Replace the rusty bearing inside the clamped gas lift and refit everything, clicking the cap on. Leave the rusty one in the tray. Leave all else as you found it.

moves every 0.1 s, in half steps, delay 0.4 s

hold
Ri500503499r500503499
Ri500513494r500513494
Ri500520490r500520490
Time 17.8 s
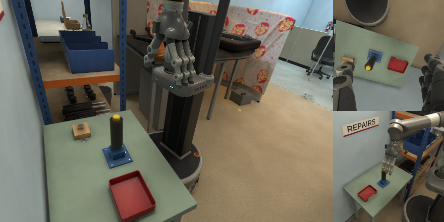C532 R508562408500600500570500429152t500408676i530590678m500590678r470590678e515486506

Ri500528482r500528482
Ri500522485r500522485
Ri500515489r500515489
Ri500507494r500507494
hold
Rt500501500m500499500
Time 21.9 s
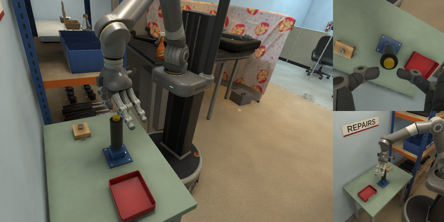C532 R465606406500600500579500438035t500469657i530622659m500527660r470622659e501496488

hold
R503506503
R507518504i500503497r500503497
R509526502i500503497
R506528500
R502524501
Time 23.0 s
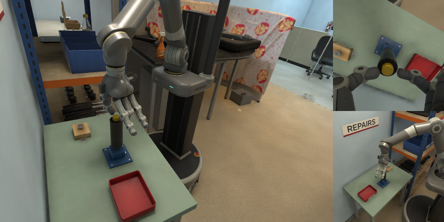C532 R467613406500600501579500438035t500470657i530622659m500528660r470623659e502497486

hold
Rt500505501i500502498m500495500r500502498
hold
Rt500505500m500495500
Rt500504500i500503497m500495500
Rt500498500m500495500
Rm500495500
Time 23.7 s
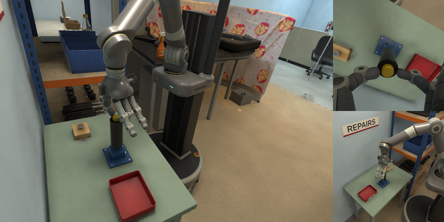C532 R467614406500600500579500438032t500471658i530622660m500526660r470622659e501497485

Rt500502498i500503497m500494497
Rt500512494i500500499m500482489r500499500
Rt500520489i500497502m500471480r500496503
Rt500518490i500495504m500474483r500494505
Rt500518492i500496503m500474485r500495503
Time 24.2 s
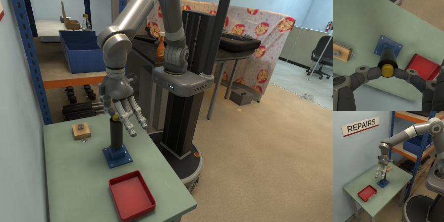C532 R467614406500600500579500438024t500473658i530621661m500520661r470622660e501497485

R499498502t500518491i500498501m500473484r500497502
R500496500i500499501
R500496500t500518490m500471482r500493504
R500494500t500520489i500502499m500469480
Rt500521488m500468479r500493504
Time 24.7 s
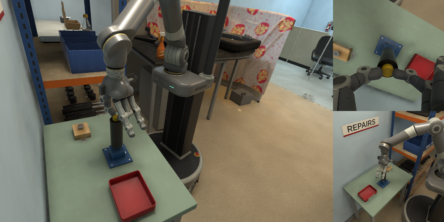C532 R467614406500600500579500438019t500476657i530611668m500518659r470612667e501497485

R499492502499500502500t500522487m500468478r500493504
R499490502i500499500m500467477r500493504
R500490500
R500488500t500522485i500498501m500466475r500496502
R500486500i500494503m500467475r500497501
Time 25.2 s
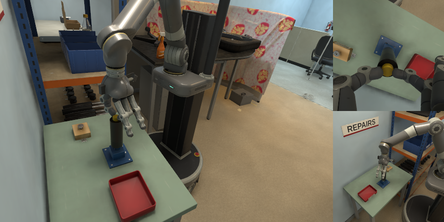C532 R467613406500600500579500438018t500477659i530610669m500518660r470605671e501497486

Rt500521485i500493504m500468476r500497501
R499486502t500520486i500493504m500470478r500497501
Rt500520487i500494503m500470479
R500498500
R502496501t500519487i500497501m500471479
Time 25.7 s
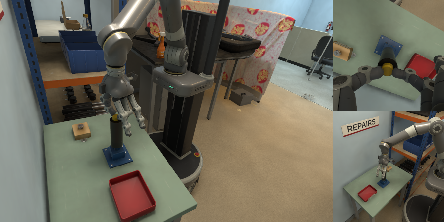C532 R467611406500600500579500438017t500477659i530605671m500517661r470597675e502497486

R500494500i500497501
R500494500
R500494500
R502492501
R500486500
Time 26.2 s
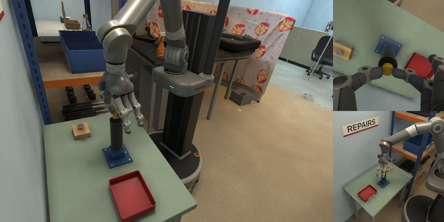C532 R467610406500600500579500438017t500477659i530597675m500517661r470595676e502496487

R500482500
R510484504
R526492507
R546504511498502499500
R560520513498504499500
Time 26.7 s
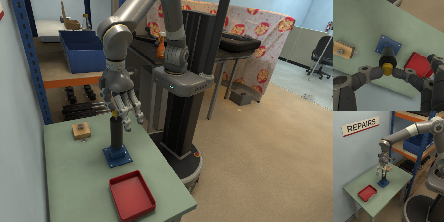C532 R467607406500600500579500438017t500477659i530596676m500517661r470595676e503496488

R566540515501504498500
R569558515500504497500
R562574514497506497500
R552582513498508499500
R542588510498508499500
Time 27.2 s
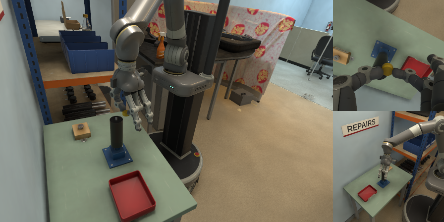C532 R478609409500600499578499437017t500477659i530596676m500517661r470595676e506493491

R533592508497506497500
R525594508497506497500
R517594504497506497500i500499501m500471480
R511588502
R506576502498502499500
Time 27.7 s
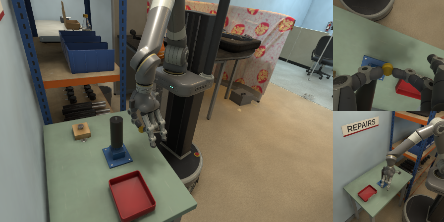C532 R492631412502600498573498432017t500477659i530596676m500517661r470595676e508495486

R502558501498504499500e495528464
R500542500
R502530501
R499524502
R500516500
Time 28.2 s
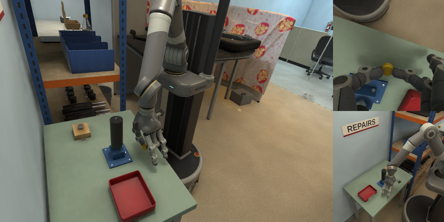C532 R496654413504600497570496429017t500477659i530595677m500517661r470595676e504504473

R500506500
hold
hold
hold
R500502500
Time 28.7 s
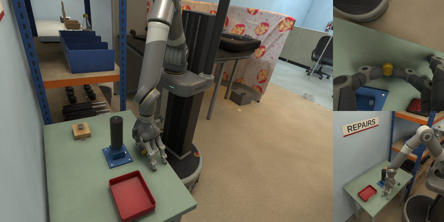C532 R496661413504600497570495428017t500477659i530595677m500517661r470595676e503509467

R500504500
R500504500
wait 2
R500506500t500511494m500483491
Rt500500501m500499500
R500508500t500498500m500501500
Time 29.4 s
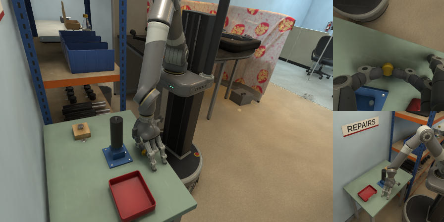C532 R496662413504600496570495428017t500477659i530595677m500518661r470595676e503509468

Rt500497500m500503500
R500510500t500495500m500504500
Rt500492500i500506497m500509499r500506497
Rt500489500i500520488m500512499r500520488
Rt500495499i500520488m500508499r500518490
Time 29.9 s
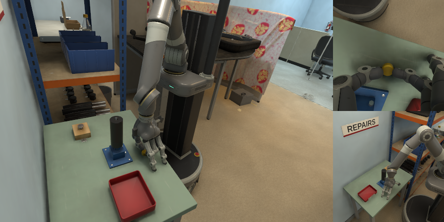C532 R496662413504600496570494428018t500477659i530595677m500518662r470595676e503509467

Ri500522484r500525483
Ri500514489r500514489
Rt500501500m500499500r500508493
Rr500502498
R500498500t500497501m500503500r500505496
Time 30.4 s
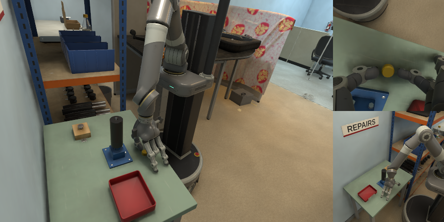C532 R496663413504600496570494428039t500467658i530611668m500530661r470610668e502510467

R499486502t500493506m500512511r500505496
R499470502t500488512m500513512
R500452500t500491510m500509509
R498436499
R493418499
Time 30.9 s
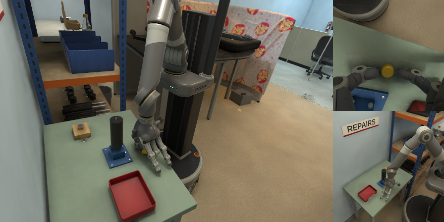C532 R496663413504600497570495428039t500468658i530624657m500530660r470622660e503510467

R489406498t500498501
R480402496t500500499
R471404494t500501499
R463406491t500501499
R454410489t500499500
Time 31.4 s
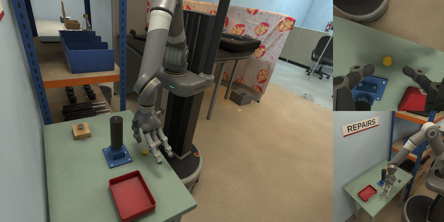C532 R495648413503600496570495428063t500456670i530624657m500542672r470623658e505502476

R441418486t500499500
R432428483
R429444484
R431464485
R444488488
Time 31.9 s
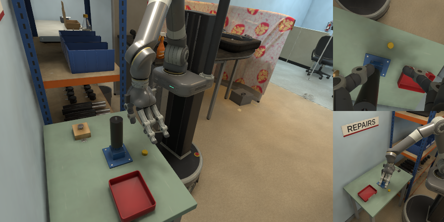C532 R487621411503600496570495429063t500456670i530624657m500542672r470623658e507493490

R461506490
R478524494
R493536499
R500544500
R500546500
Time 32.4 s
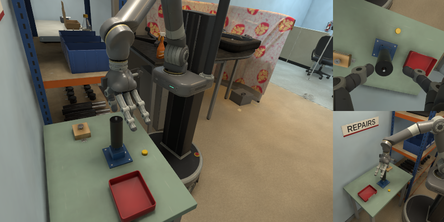C532 R469608407504600497570495428064t500455670i530624657m500542672r470623658e502495490

R500550500e499512480
R500548500
R502540501
R502530501
R500516500
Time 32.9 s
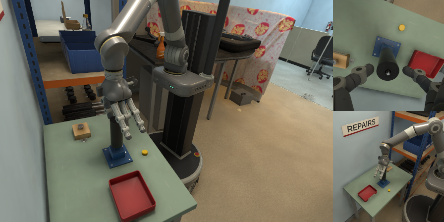C532 R466618406504600497570495428064t500455670i530624657m500542672r470623658e499498485

hold
hold
hold
Rt500505495m500492488
Rt500512488m500488488
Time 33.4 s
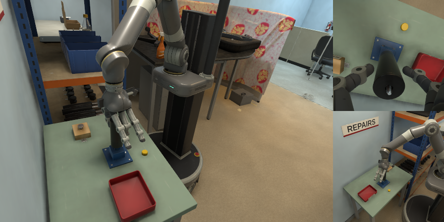C532 R467628406504600497570495428064t500455670i530624657m500542672r470623658e498501481

Rm500489490
Rt500508492m500491497
Rt500503501i500499501m500497499r500501499
Rt500504506i500494505m500487495r500498502
Rt500512504i500493506m500477490r500494505
Rt500515500i500492506m500475488r500491507
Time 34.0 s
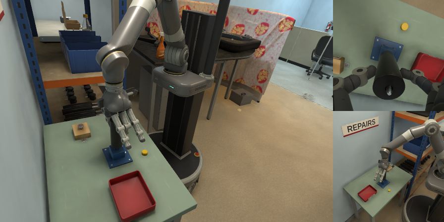C532 R466628406504600497570495428046t500464661i530624657m500533661r470623658e498501481

R500498500t500517496i500492506m500472485r500491507
R500494500t500518489i500492506r500493505
R500484500t500518485i500492505
R500472500t500518486i500492505r500499500
R499462502i500492505m500473487r500501499
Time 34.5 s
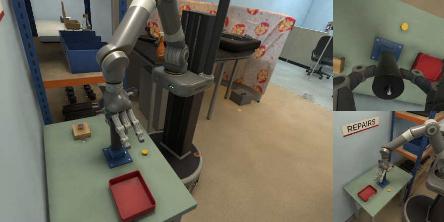C532 R466628406503600497570496428043t500464665i530618662m500530661r470616664e498501481

R499454502t500517490i500492505
R500446500i500492505
R500444500
R500448500
R501454498
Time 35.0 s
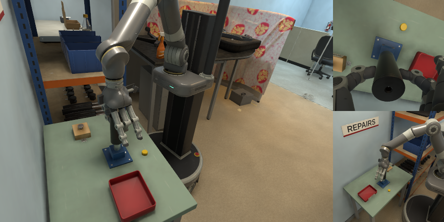C532 R467623406504600497570495428042t500464661i530606670m500530659r470604673e499499483

R501462498
R500472500
R500484500
R502492501
hold
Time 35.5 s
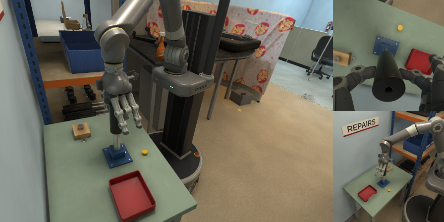C532 R467609406504600496570495428043t500464660i530598675m500530659r470603673e502496488

hold
R500498500
R501496498
R503490497
R501484498
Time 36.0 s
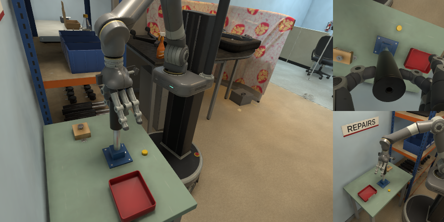C532 R467606406504600497570495428043t500464660i530598675m500530659r470603673e502495489

R500478500
R500470500
R500464500
R500458500
R500452500
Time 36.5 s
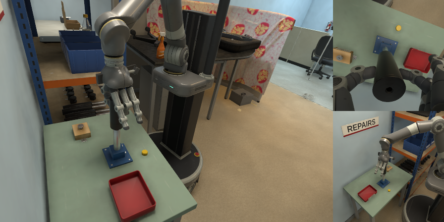C532 R467604405504600497570495428043t500464660i530598675m500530659r470603673e503495490

R503454505
R507466517t500517493m500473487
R513480530
R522490545
R528504559
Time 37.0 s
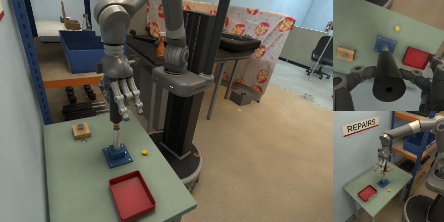C532 R467594405504600496570495428043t500464660i530598675m500530659r470603673e504493492

R532522567498500499500
R532544567
R528566562
R525582551500500497500
R518590540
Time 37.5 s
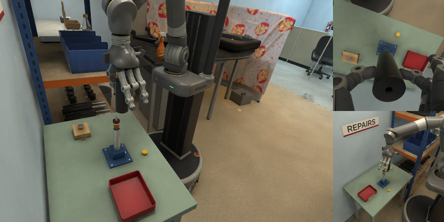C532 R472591415503600496570495428043t500464660i530598675m500529659r470603673e509488502

R513594530
R510596522498500499500
R507594514
R504588511
R505574507
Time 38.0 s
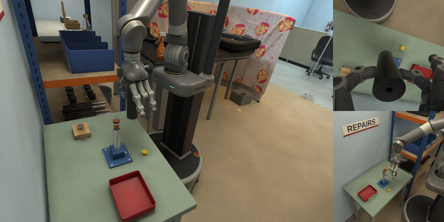C532 R479610430505600495570493429043t500464660i530598675m500529659r470603673e512486507

R503558503
R502544501498500499500
R499532502
R499522502
R500518500m500473486
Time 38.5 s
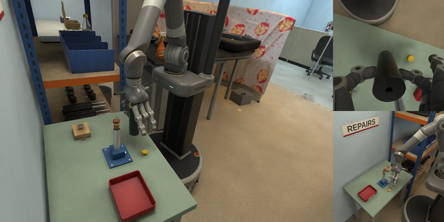C532 R481635434506600495569492428043t500464660i530598675m500529659r470603673e504492496

R500512500
hold
hold
hold
R500504500t500509497m500485494r500503499
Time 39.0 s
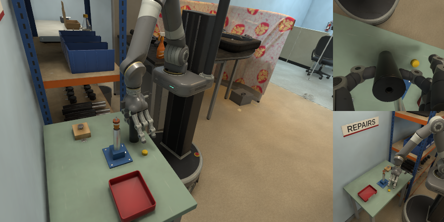C532 R481645434507600494569491429043t500464660i530598675m500529659r470603673e500495490

Rt500499500m500499500r500501500
Rt500499501m500501500
R499500502t500497505m500502500
R499488502t500497506m500502500
R500472500t500493511i500508496m500508510r500506496
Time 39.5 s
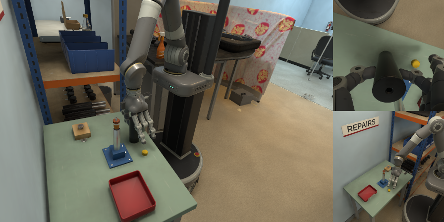C532 R481646434506600494569491429043t500463659i530598675m500530659r470604673e499496490

R500456500t500495507i500515491m500510512r500508495
R500444500t500500501i500514491m500507509r500515489
R500438500t500502497i500511492m500501502r500511492
R497438497t500500498i500511491r500514489
R490438484502500501500t500501498i500511491m500499499r500512490
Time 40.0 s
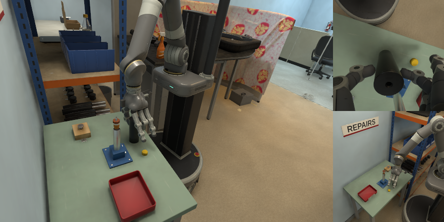C532 R481642434506600494569491429057t500457668i530602673m500537665r470604673e501494492

R484438467503500503500
R475440449505500504500t500501499i500505496r500508493e509504487
R467446437506500505500t500500499r500505496
R465452430506500505500i500501499r500505496
R464460429505500504500
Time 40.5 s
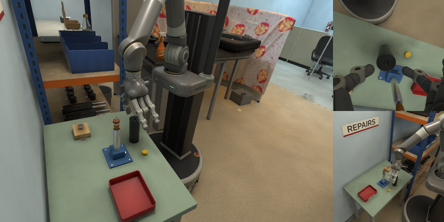C532 R480624432505600494570492429061t500457668i530621660m500541670r470618663e507489501

R467470437503500503500
R472478447503500503500
R480486462r500502498
R485494474500500503500
R492498488
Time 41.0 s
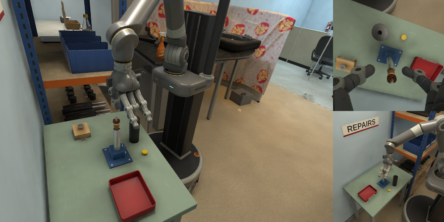C532 R471611414502600499570498428060t500458667i530624657m500541669r470623658e506492494

hold
Rr500503497
hold
R500502500t500502498m500496494r500502498
R500510500t500512491m500488490
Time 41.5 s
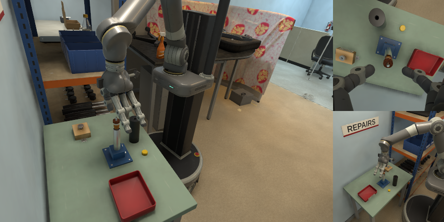C532 R466608406500600500570500428060t500458667i530624657m500541669r470623659e503496487

R500520500m500489492
R500526500m500492496
R500528500
R500524500t500502500
R500518500t500495505m500497499
R500514500t500498504i500495504m500488495r500500499
